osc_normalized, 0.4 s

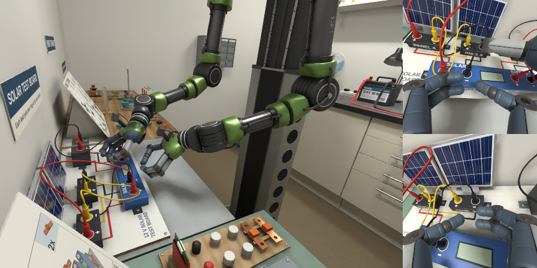R 579 15 89, 75 29 -60, 24 -96 -15, 17, tips 0 -17 129, 12 19 131, -12 16 130. L 486 79 80, 81 -13 -58, -6 -99 13, 17, tips 0 17 129, 12 -18 131, -12 -16 130. Base. Camera 608 632 421, -46 -80 -37, -88 47 8

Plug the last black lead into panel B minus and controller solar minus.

[-0.482, -0.009, 0.171, -0.001, -0.006, 0.229, 0.73, 0.000, 0.000, 0.000, 0.000, 0.000, 0.000, 0.000, -0.002, 0.008, -0.230, 0.015, 0.223, 0.000, 0.000, 0.000, 0.73, 0.000, 0.000, 0.000, 0.000, 0.000, 0.000, 0.000, 0.000, 0.000, 0.000, 0.000, 0.000]
